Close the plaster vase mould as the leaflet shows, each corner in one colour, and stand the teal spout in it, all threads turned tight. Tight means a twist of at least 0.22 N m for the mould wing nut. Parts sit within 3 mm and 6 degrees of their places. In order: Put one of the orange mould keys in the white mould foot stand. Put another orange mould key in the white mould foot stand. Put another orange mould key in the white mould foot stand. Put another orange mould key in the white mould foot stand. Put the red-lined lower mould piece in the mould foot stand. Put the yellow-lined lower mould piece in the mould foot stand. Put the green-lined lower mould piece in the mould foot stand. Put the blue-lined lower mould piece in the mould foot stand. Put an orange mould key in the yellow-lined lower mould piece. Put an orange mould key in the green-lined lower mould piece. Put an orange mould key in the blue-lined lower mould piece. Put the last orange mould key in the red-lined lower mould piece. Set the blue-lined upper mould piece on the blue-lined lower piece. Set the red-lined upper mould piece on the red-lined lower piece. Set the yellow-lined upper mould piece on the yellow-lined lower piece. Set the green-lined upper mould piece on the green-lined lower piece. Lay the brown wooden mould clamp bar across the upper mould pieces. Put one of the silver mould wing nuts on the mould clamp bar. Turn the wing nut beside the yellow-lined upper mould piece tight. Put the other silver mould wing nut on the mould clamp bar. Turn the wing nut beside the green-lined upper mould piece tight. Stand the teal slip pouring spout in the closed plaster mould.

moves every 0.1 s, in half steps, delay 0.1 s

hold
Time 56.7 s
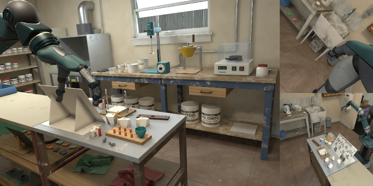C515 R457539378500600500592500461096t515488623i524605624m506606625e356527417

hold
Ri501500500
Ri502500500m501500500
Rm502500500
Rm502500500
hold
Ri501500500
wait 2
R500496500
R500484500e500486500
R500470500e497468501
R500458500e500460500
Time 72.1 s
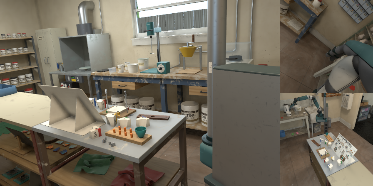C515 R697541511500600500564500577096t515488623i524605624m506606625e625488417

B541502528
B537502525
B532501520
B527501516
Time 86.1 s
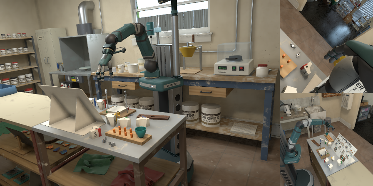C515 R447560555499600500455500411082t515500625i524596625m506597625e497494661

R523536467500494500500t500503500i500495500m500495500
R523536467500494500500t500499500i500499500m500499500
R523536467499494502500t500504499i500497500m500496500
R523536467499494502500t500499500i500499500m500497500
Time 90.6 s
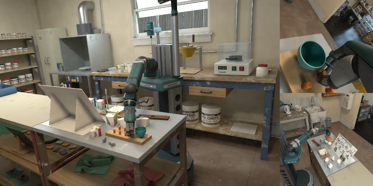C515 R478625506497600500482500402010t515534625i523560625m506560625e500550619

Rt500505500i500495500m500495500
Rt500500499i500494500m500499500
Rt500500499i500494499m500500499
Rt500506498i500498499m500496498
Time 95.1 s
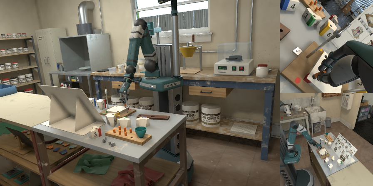C515 R464616618496600502448500415003t516538625i523555625m507557626e502486678

R504510497508480511500
R503510499505488507500
R500512500
R500514500500500500500
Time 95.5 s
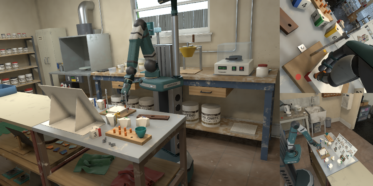C515 R464618617488599506460501408003t516538625i523555625m507557626e501487675

R500516500
R500516500
R500514500
R500510500
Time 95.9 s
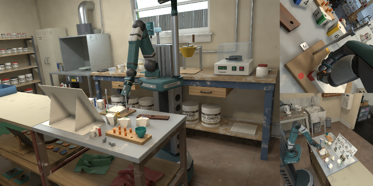C515 R464622617488599506460501408003t516538625i523555625m507557626e499488672

hold
hold
hold
Rt500503499i500499500m500498499
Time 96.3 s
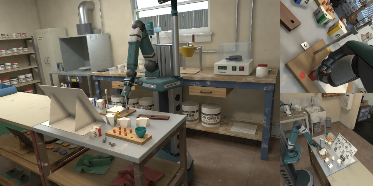C515 R464622617488599506460501408003t516538625i523555625m507557626e498489671

Rt499500500i500499500m500499500
Rt500498500i500502500m500502500
Rt500496500i500504500m500504500
Rt500492500i500509500m500508500
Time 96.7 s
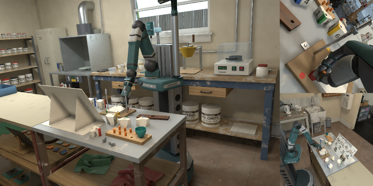C515 R464622617488599506460501408007t515536625i524556625m507558626e498489671

Rt500493499i500508500m500507499
Rt500496499i500504500m500503499
hold
hold
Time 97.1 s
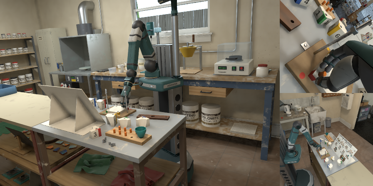C515 R464622617488599506460501408020t515529624i524564625m507565625e498489671

hold
R500488500
R500468500
R493450496500502500500
R479440488500504500500
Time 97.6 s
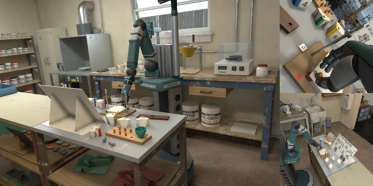C515 R464618617488599506460501409020t515529624i524564625m507565625e500487674

R466432475501506498500
R457424458502504496500
R462424440503500499500
R479432422503492499500
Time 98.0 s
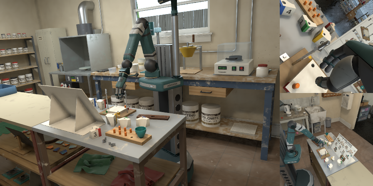C515 R456602610490599507457502410020t515529624i524564625m507565625e505484682

R497452409503486499500
R512474399502482501500
R523496396499482502500
R530512395499482502500
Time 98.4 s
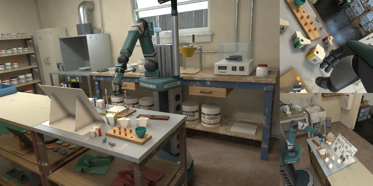C515 R456594590489599508467504406020t515529624i524564625m507565625e503486677

R532524396499484502500
R531534398497486501500
R531538401497488501500
R531540401496488500500
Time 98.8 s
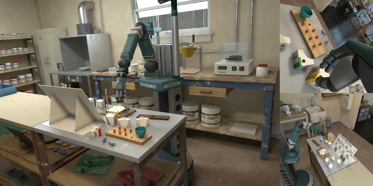C515 R462599568487599507478504402020t515529624i524564625m507565625e500493661

R533542402495488502500
R534542400496488500500
R532538399496490500500
R532534399496490500500
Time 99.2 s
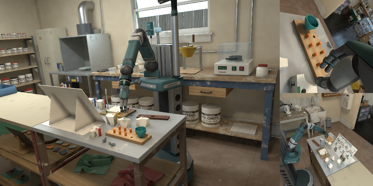C515 R468608546487599504487503401020t515529624i524564625m507565625e499504645

R533534402497490501500
R533534406497490501500
R526534423495492502500
R518534451
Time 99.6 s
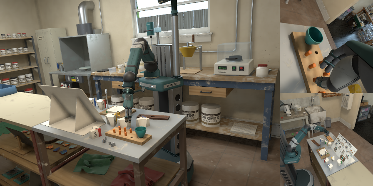C515 R475615526486599503494502400020t515529624i524564625m507565625e499520631

R510526474497498501500
hold
hold
hold
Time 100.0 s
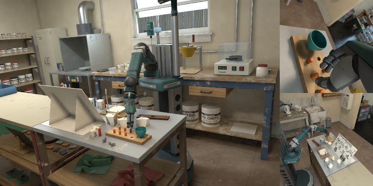C515 R476619520486599501496501400020t515529624i524564625m507565625e500528626

hold
R500514500
R501526503
R501528503
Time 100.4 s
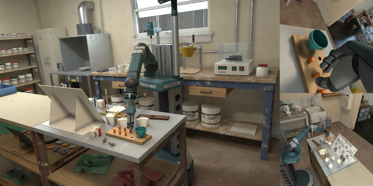C515 R477621521486599501496500400020t515529624i524564625m507565625e500528626

R501522503
R502514501
hold
hold
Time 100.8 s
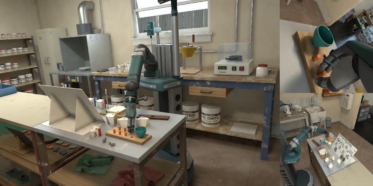C515 R477625521486599501496500400020t515529624i524564625m507565625e500530625

Rt500504500i500496500m500495500
hold
Ri500495500m500495500
Rt500503500i500495500m500495500
Rt500503500i500495500m500495500
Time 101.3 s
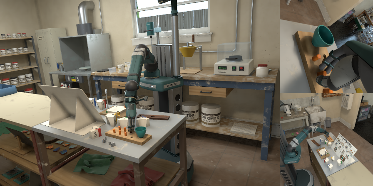C515 R477625521486599501496500400013t516532624i524560625m507560625e500530625

Rt499503500i500495500m500495500
Rt499499500i500495500m499500500
Rt499500500m500499499
Rt500504499i500499499m500497499
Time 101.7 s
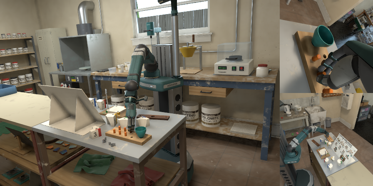C515 R477625521486599501496500400006t515534624i524554626m507556626e500530625

Rt501508498i499499498m500496498
Rt501506498i499500499m500497499
Ri499499500m499496499
Rt500504499
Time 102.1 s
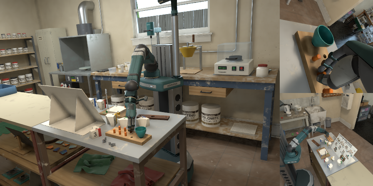C515 R477625521486599501496500400004t516535624i524553625m507556625e500530625

Ri500497499
hold
R499496502
R499482502
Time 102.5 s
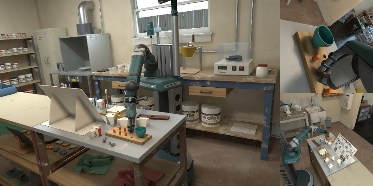C515 R477625521486599501496500400004t516535624i524552625m506555626e500530625

R498466504
R495464513500502500500
R487466527t499505499i499500500
R476464553500506500500
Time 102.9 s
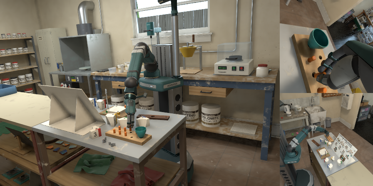C515 R476619522486599501495500400004t516535624i524552625m506555626e500526627

R466460579500510500500
R461462593500510500500
R456468597500512500500t499506498i500498499m500496498
R453474598503514499500
